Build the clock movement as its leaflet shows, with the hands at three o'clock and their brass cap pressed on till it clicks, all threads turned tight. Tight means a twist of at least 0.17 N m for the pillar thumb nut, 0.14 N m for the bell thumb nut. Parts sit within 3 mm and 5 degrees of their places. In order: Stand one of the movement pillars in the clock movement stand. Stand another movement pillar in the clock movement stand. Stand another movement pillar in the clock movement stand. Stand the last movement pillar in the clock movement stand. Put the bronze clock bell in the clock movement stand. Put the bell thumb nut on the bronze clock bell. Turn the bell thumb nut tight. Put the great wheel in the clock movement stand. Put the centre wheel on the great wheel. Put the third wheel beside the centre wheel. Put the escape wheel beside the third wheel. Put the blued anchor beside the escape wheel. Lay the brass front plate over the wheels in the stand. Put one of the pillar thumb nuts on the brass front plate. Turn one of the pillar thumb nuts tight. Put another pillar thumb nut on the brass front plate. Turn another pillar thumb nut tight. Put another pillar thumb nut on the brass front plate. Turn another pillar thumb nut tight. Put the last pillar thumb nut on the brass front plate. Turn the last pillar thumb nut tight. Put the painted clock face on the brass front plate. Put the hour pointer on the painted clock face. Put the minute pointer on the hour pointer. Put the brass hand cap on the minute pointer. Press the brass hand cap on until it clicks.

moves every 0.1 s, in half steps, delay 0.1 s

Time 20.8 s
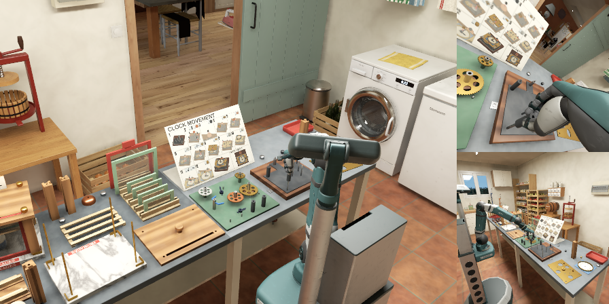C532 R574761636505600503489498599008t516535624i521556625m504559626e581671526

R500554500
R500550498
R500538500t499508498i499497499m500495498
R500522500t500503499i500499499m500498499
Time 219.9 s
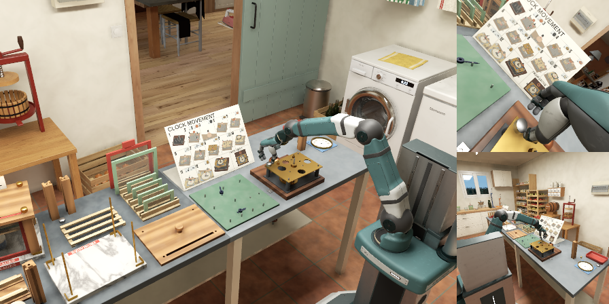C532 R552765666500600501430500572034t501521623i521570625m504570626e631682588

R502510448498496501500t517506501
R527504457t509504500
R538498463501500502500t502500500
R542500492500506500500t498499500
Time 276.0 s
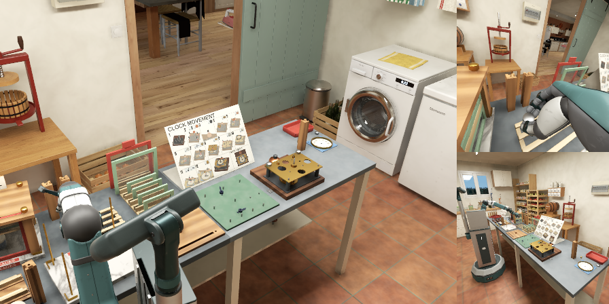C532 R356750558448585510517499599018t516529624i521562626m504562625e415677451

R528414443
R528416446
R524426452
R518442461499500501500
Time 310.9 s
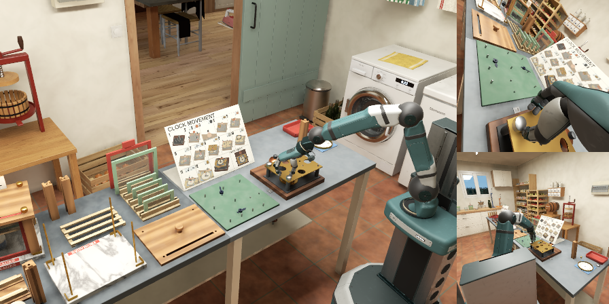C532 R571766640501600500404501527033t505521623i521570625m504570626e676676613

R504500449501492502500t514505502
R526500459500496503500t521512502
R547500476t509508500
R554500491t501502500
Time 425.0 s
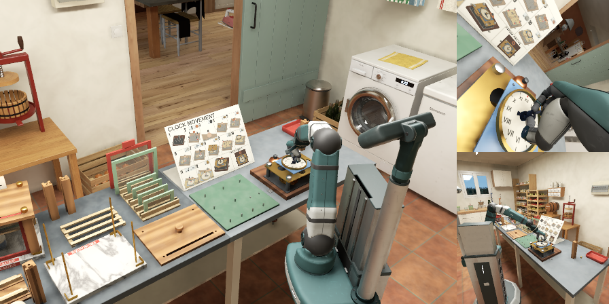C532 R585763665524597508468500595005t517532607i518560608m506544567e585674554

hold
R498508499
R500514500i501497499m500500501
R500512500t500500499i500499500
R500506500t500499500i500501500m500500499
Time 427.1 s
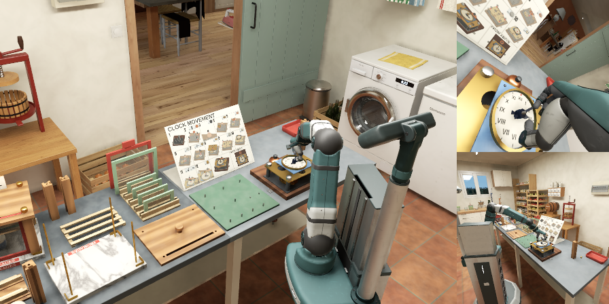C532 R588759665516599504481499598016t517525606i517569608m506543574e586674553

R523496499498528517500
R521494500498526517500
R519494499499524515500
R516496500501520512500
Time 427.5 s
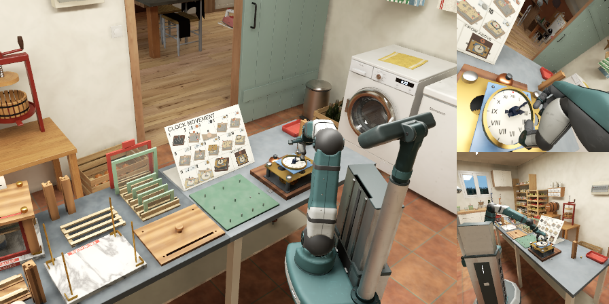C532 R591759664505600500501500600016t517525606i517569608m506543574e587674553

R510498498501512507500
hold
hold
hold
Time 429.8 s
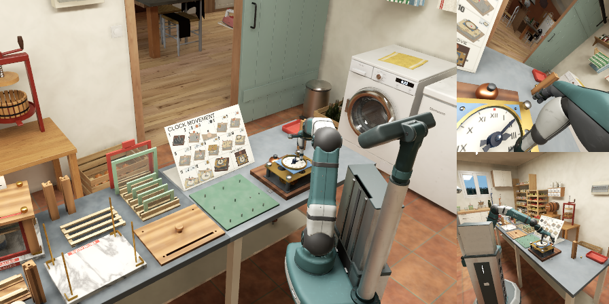C532 R592758679501600508507492599096t515487623i521604625m504606625e588678563

R497520523
R490516515503498499500
R481508515503496499500
R475502514501494498500
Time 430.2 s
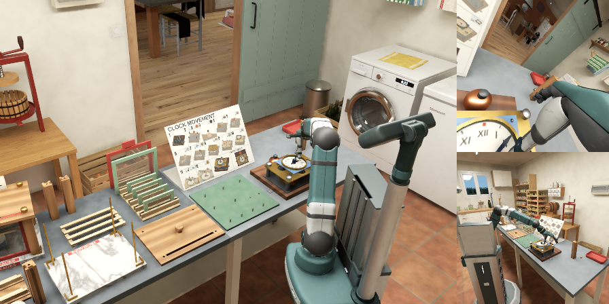C532 R591760685501599512506488599096t515487623i521604625m504606625e588680568

R471500512500494500500
R468498508
R467500503500496500500
R469500499500494500500
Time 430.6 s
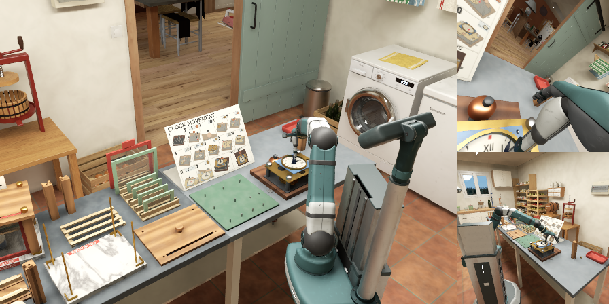C532 R586760688500599512503488599096t515487623i521604625m504606625e586681570

R472498497
R486488497
R503478499
R515472497500502500500
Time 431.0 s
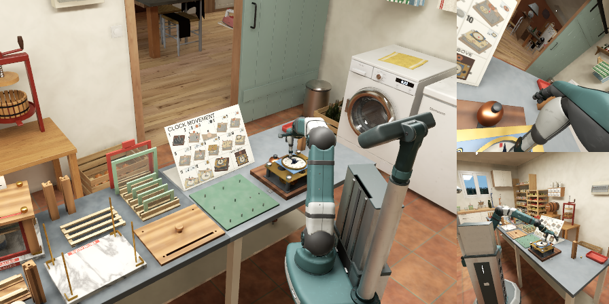C532 R581760688500599512500488599096t515487623i521604625m504606625e585681569

R522470489500504500500
R534476475500506500500
R547484464500508500500
R552490462500510500500
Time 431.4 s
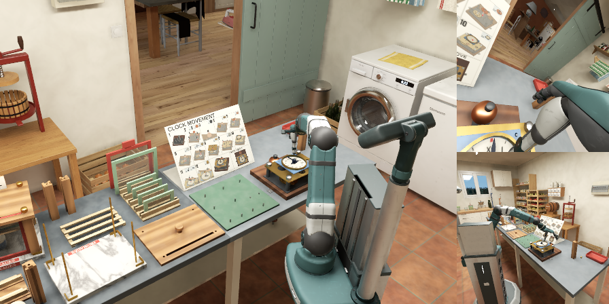C532 R585754685500599512502488599096t515487623i521604625m504606625e586679566

R546492466500508500500
R529496479500506500500
hold
hold
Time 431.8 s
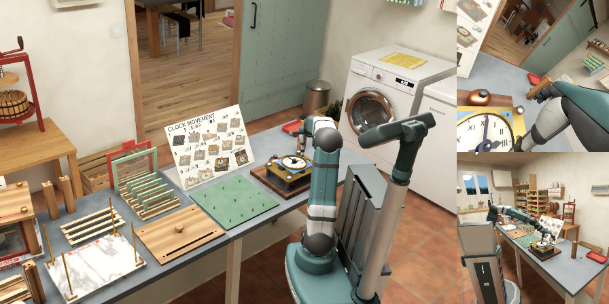C532 R594752679501599513508487599096t515487623i521604625m504606625e588676560

hold
hold
R501500498
R501498489498500499500t500512501i500488500m500488500
R499494472494500499500
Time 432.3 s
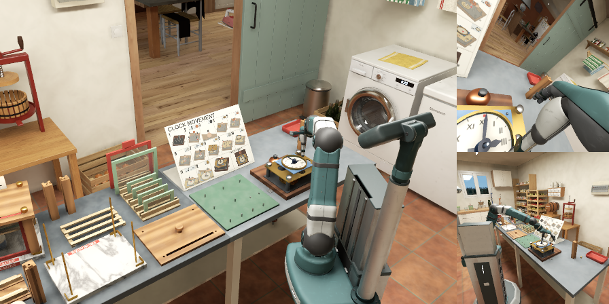C532 R594753679501599512508488599096t515487623i521604625m504606625e588676560

R497488455490500502500t500515501i500488500m500488500
R496486444487500502500t500513500i500489500m500488500
R497486442486500501500t500513500i500487500m500488500
R499488447487500500500t500512500i500488500m500488500
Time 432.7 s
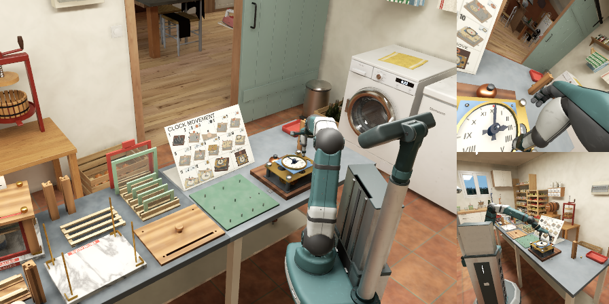C532 R594751670501600507508493599072t516503624i521589625m504591625e587674554

R499492463491500500500t500511500i500488500m500488500
Rt500510500i500488500m500488500
Rt500509500i500495500m500488500
Rt500508500i500495500m500495500
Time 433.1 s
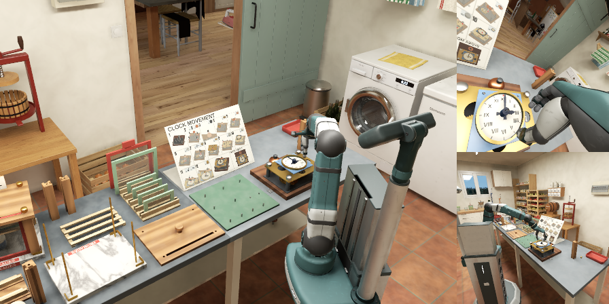C532 R593749662500600500508500600042t515517624i521573625m504576625e587672548

Rt500503500m500496500
Rt500503500
Ri500498500m500497500 B500500507
Ri500499500m500499500 B500500522
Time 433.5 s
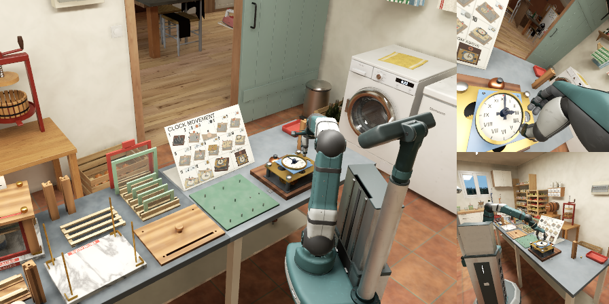C532 R593749662500600500508500600030t516524624i521569625m504569625e587672549

R498500499 B500500542
Rm500501500 B500500557
R498500499 B500500565
B500500565
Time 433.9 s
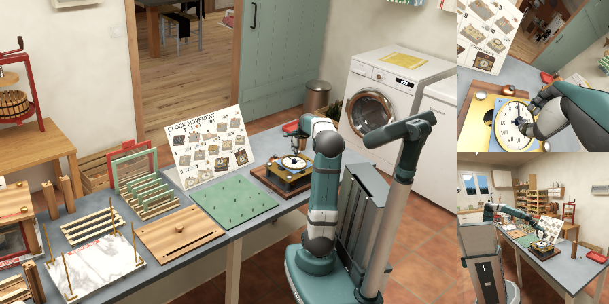C532 R580749661500600500498500600028t515525624i521568625m504568625e585672547

B500500559
B500500545
B500500527
R500498500 B499500510
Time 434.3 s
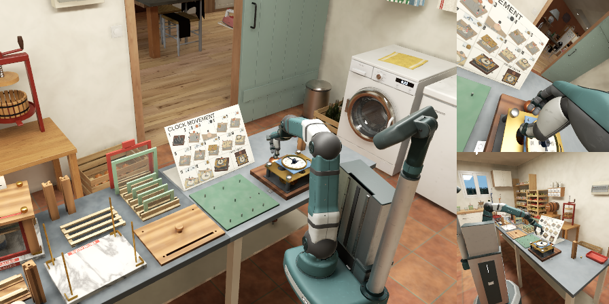C532 R558749656500600500482500598028t515525624i521568625m504568625e582672544

R501498501 B496500502
B491500502
B485500504
B479500507
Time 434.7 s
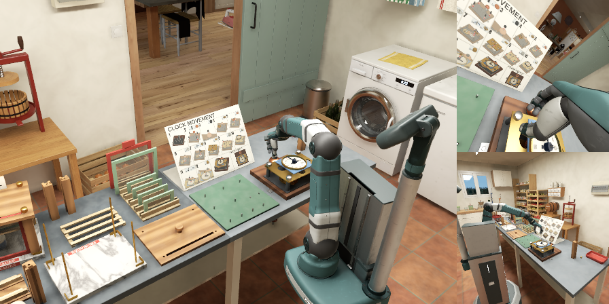C532 R557749656500600500480500598028t515525624i521568625m504568625e583672545

B474500509
B469500511
B465500513
B459499515
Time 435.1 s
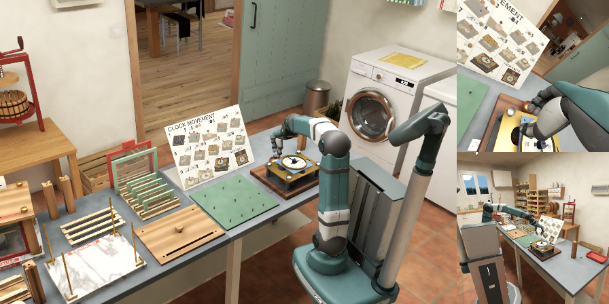C532 R563749659500600500478500597028t515525624i521568625m504568625e592672548

B455499517
B450499517
B446499518
B441499520
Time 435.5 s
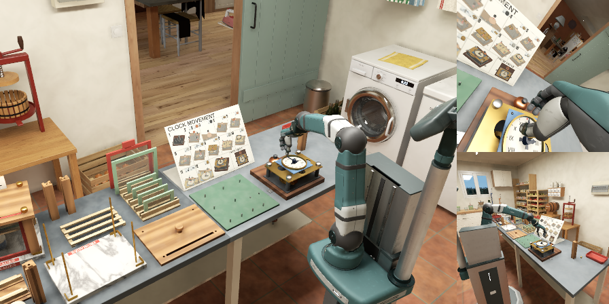C532 R574749664500600500473500596028t515525624i521568625m504568625e608672555

R500500500 B438499522
B435499523
B433498524
B430498525
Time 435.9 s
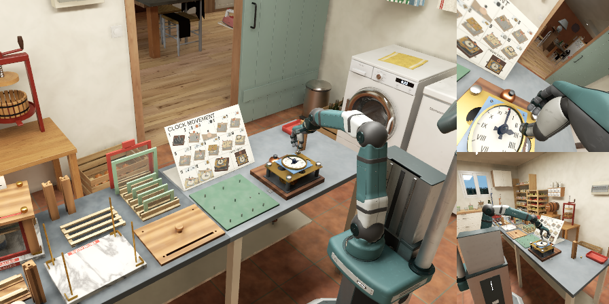C532 R588749673500600500467500594028t515525624i521568625m504568625e629672566

B427498525
B425498525
B423498527
B422498527
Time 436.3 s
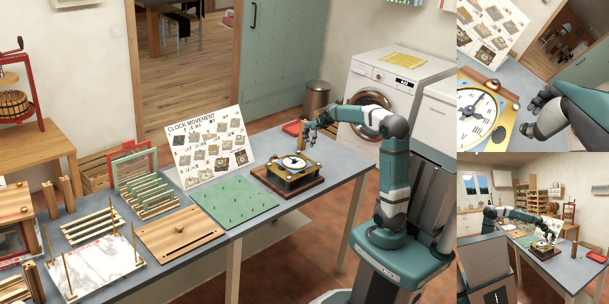C532 R604749684500600500460500592028t515525624i521568625m504568625e652672581

B421498527
B421498527
B420498528
B420498528
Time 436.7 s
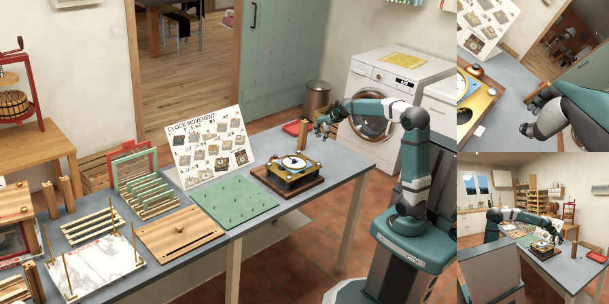C532 R621749698500600500453500588028t515525624i521568625m504568625e677672599

B421498528
B423498527
B423498527
B425498526
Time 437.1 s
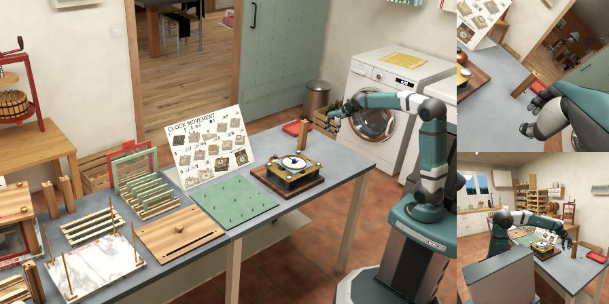C532 R637749713500600500446500584028t515525624i521568625m504568625e701672618

B427498525
B430498524
B433498523
B436498522
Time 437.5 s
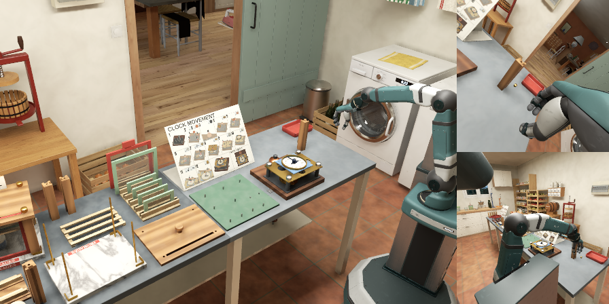C532 R650749728500600500440500580028t515525624i521568625m504568625e721672638

B440499520
B443499518
R500500500 B447499518
B451499518
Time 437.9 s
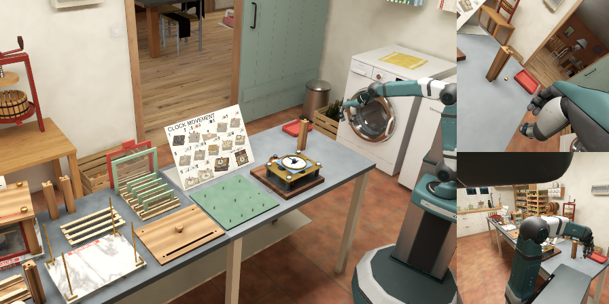C532 R661749741500600500435500576028t515525624i521568625m504568625e737672656

B456499516
B461499514
B466499511
B470499509
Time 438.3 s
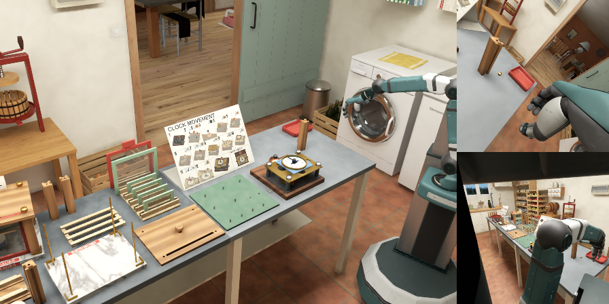C532 R668749751500600500432500573028t515525624i521568625m504568625e748672670

B475499507
B481500506
B487500504
B492500504
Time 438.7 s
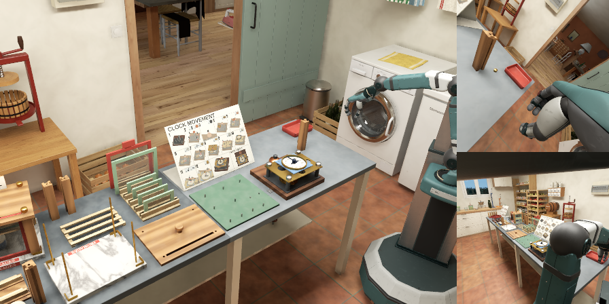C532 R672749758500600500430500572028t515525624i521568625m504568625e754672678

hold
hold
hold
R474510502500498500500i500501500 B500500500
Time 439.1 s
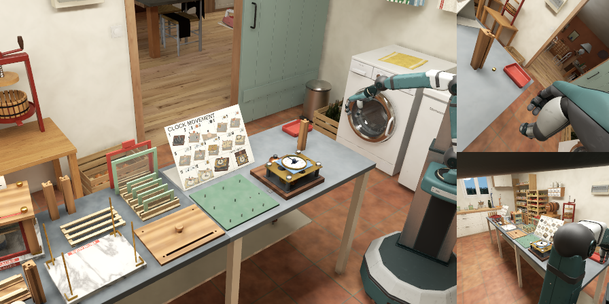C532 R673749759500600500430500571028t515525624i521568625m504568625e755672680

R446522504498494500500
R417534506498492500500
R405538505498492502500
R398540504498492502500
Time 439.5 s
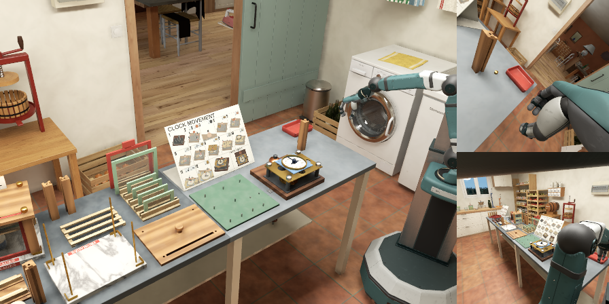C532 R663753760500600499428501569028t515525624i521569625m504568625e748675685

R397540504498492502500
R395540505499492504500
R395540505499494504500
R395540505499494504500
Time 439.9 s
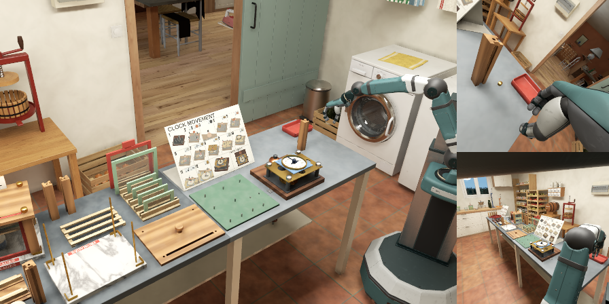C532 R643761761499600498424501565028t515525624i521569625m504568625e734683693

R395540505498494502500
R397542504498494502500
R402544499499494504500
R414548490501494504500
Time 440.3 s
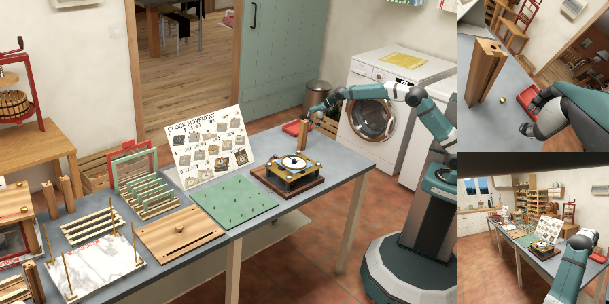C532 R622769762499600496421501561028t515525624i521569625m504568625e718698700

R430550479501494504500
R451548472500494502500
R469542470500496502500
R486524481500498502500
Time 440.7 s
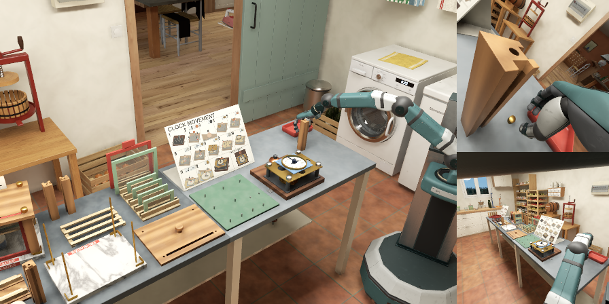C532 R607779759498600496418501558028t515525624i521569625m504568625e708711702

hold
hold
hold
hold
hold
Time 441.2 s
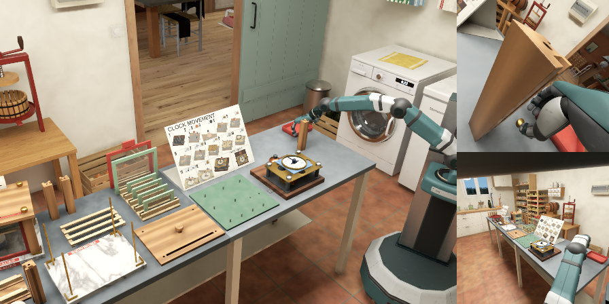C532 R605782757497600496418500557028t515525624i521569625m504568625e707712702

R500500498
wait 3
R499504496502496498500
R500510492505492497500
R500516492505492497500
R501520494503494497500
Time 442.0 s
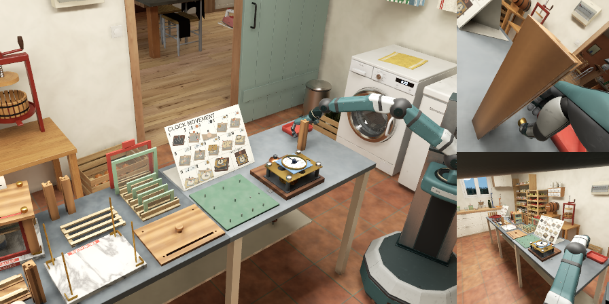C532 R605784756498600498416500554028t515525624i521569625m504568625e707712701

R502526498
R502528500
R502518500
hold
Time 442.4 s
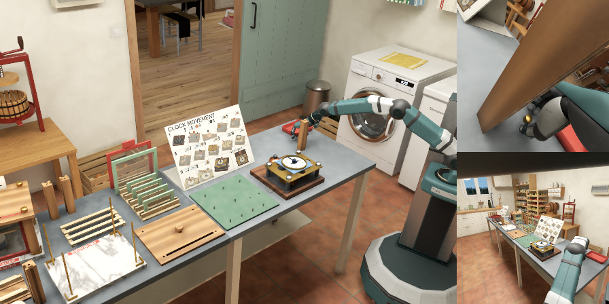C532 R605789755499600498415500552028t515525624i521569625m504568625e706713701

hold
Rt500505500i500495500m500495500
hold
Rt500505500i500495500m500495500
Rt500504500i500495500m500495500
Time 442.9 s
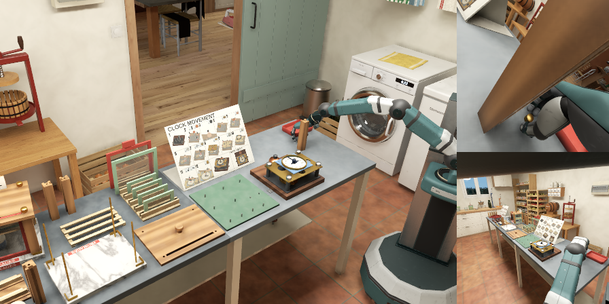C532 R605789755499600498415500552022t516528624i521565625m504565625e706713701

Rt500504500i500495500m500495500
Rt499504500i500495500m500495500
Rt499504500i500494500m500495500
Ri500494500m500499500
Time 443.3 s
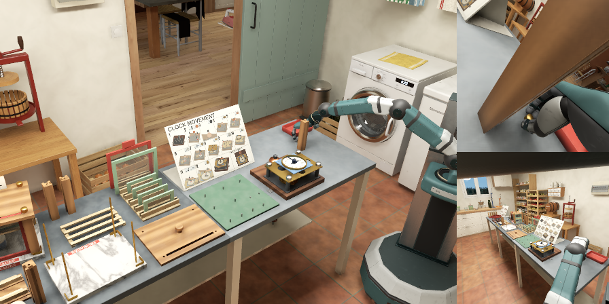C532 R605789755499600498415500552012t516533625i521560626m504560626e706713701

Rt500500499i500494500
Rt500505499i500498499m500498499
Rt501507498i500498498m500497499
hold
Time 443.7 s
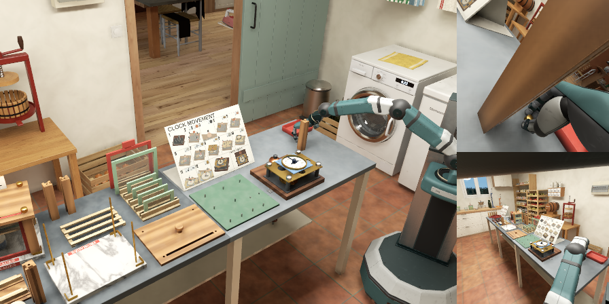C532 R605789755499600498415500552010t515532625i521556626m504559626e706713701

Ri500497499m500497499
hold
hold
R505486503
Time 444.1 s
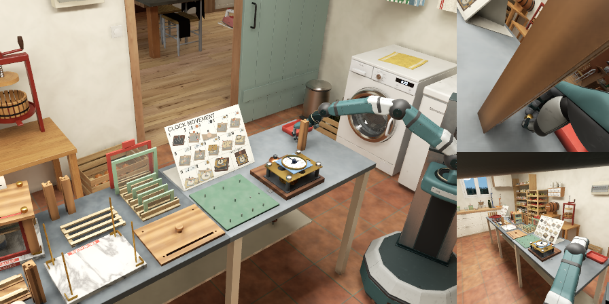C532 R605789755499600498415500552008t515534624i521557626m504558626e706713701

R511468506500502500500
R524452509500504500500
R539446508500504500500
R554438494
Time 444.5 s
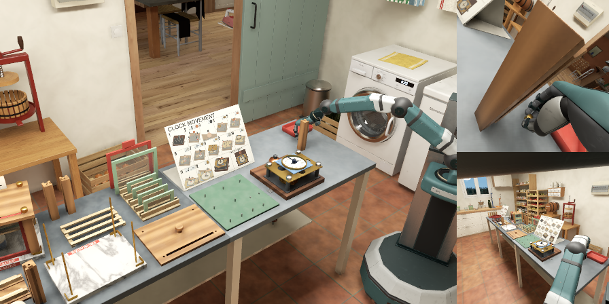C532 R608784756499600498416500553008t515534624i522556626m504558626e708709701

R562434474500502500500
R566430457500500500500m500496499
R566432447500498498500t500507498i499496498
R557438432500494498500t500508498
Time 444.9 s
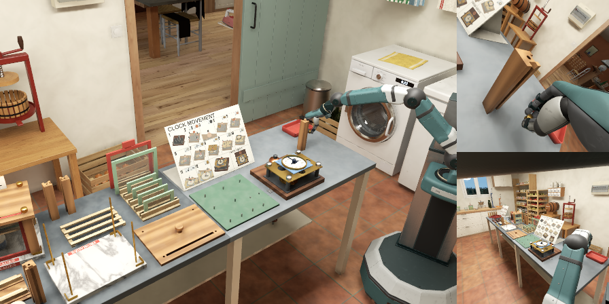C532 R619771752498600499416499555008t515534624i522556626m504558626e719694695

R544442419500492498500m501496498
R526452404500488498500
R510458395500484498500t500507498
R498466388500482498500
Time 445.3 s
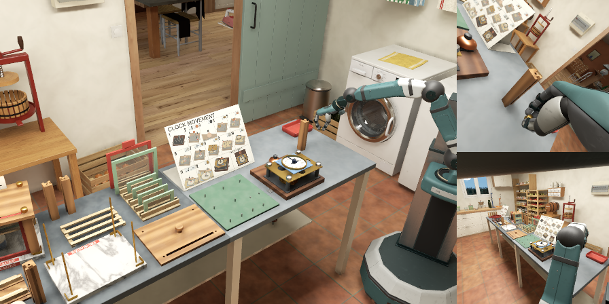C532 R629759736498600499413499550008t515534624i521556625m504558626e731682685

R490470388498482498500
R477474388498480498500
R466478391500480498500
R450486394500480500500
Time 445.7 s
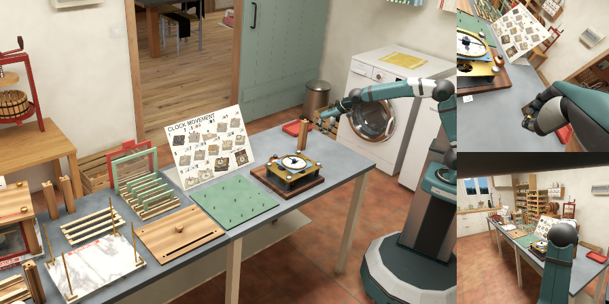C532 R627753715499600498408500538008t515534624i521556625m504558626e736678677

R439492401500480500500
R430498407500482500500
R425500412500482500500
R424500414500484500500
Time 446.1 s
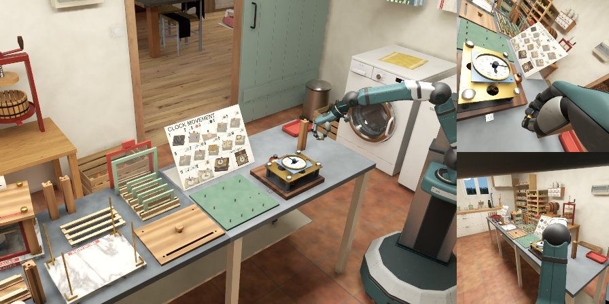C532 R616751695500600498403500524008t515534624i521556625m504558626e729680673

R422502417498486500500
R423504419498486500500
R425504420500486502500
R431506427500488502500
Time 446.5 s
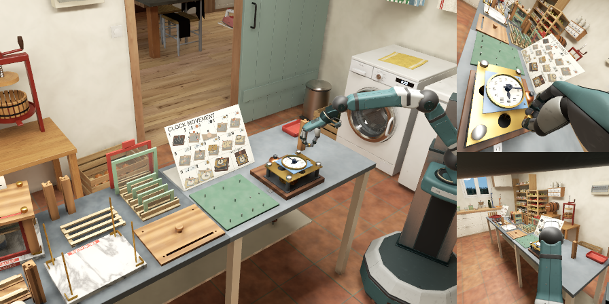C532 R600751679501600498401501514008t515534624i521556625m504558626e716689670

R439510436500490502500
R448514448500492502500
R458514460500494502500t500506498i500498500
R476510477t500507498
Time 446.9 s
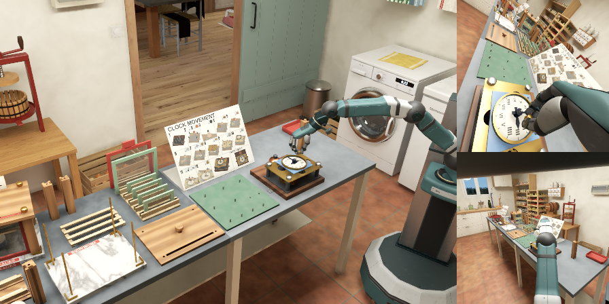C532 R587753666501600498400501506008t515534624i521556625m504558626e705700666

Rt500506498
hold
hold
R500504498503496505500
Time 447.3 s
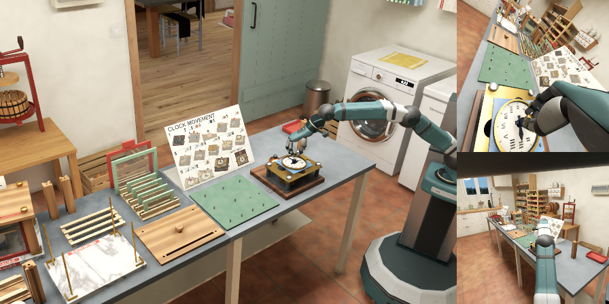C532 R584754663500600498400500504008t515534624i521556626m504558626e702704665

R500508498506492507500
R500510500503494505500
R500510500
R498508500500500502500
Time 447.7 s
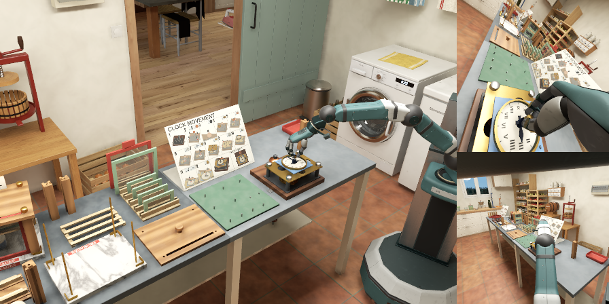C532 R584755663497600501400497501008t515534624i521556626m504558626e703702665

R500506500
hold
R500502500
hold
